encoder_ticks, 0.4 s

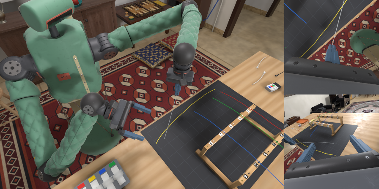R joints 53 5 -41 124 -150 80 24, 678 199 1036, 62 72 -31, 76 -66 0, 110. L joints -24 106 40 125 -72 88 -1, 574 430 990, 8 -3 -100, -71 -70 -4, 0. Torso joints 457. Camera 960 50 1586, -58 29 -76, 46 89 -1
2650,2100,1580,3453,340,2963,2324,110,1775,3258,2501,3469,1232,3055,2035,0,457

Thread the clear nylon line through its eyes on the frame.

2651,2099,1581,3453,341,2964,2324,110,1789,3258,2502,3502,1222,3032,2266,0,456
